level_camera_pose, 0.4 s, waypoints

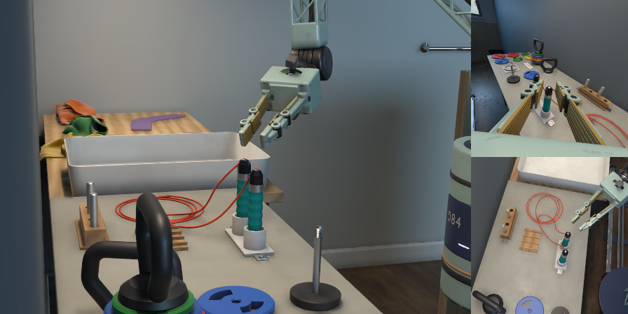R 51 289 1435, -40 36 -84, -90 1 44, 35. Camera 494, 1 23 97, 100 -2 0
R513572609460536416410501544035

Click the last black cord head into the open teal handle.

R514563611461549422411501545035
